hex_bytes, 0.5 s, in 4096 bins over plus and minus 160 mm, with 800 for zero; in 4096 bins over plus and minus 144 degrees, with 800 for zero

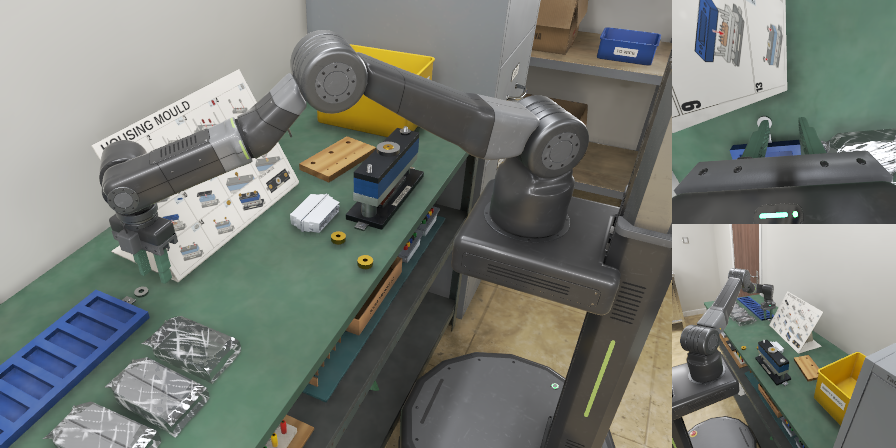R -353 704 829, 1 100 0, 88 -1 -47, 40. Base. Camera 761, -1 59 81, 100 2 0

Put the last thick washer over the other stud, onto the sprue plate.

7596738F4800800800A20800800800
